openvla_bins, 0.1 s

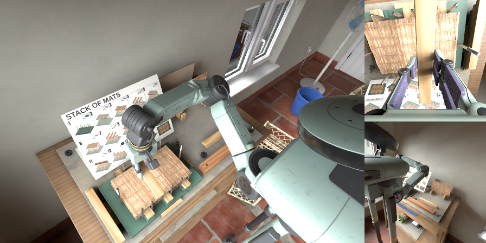R -134 161 760, -9 66 75, -81 39 -44, 29. Base. Camera 891, 11 -65 -76

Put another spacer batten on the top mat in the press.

119 139 127 129 123 123 0 128 128 128
